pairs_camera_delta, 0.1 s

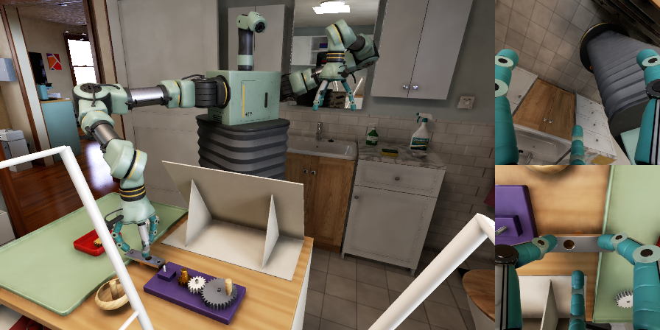R -292 220 719, -2 94 34, -62 -28 74, 57, tips 0 -36 146, 32 18 147, -31 19 146. L 303 -220 976, -2 94 34, -78 20 -59, 142, tips 0 82 147, 71 -41 147, -71 -41 147. Base. Camera 526, 2 -94 -34

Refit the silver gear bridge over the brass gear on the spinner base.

R: position x=-1 y=+7 z=+3 rotation rx=+0.0 ry=+0.2 rz=+0.0 grip=+1 thumb thumb_x=+0 thumb_y=+0 thumb_z=+0 index index_x=+0 index_y=+0 index_z=+0 middle middle_x=+1 middle_y=+0 middle_z=+0 | L: position x=+1 y=+1 z=-1 rotation rx=+0.1 ry=+0.0 rz=+0.0 | base forward=+0 left=+0 turn_left=+0.0
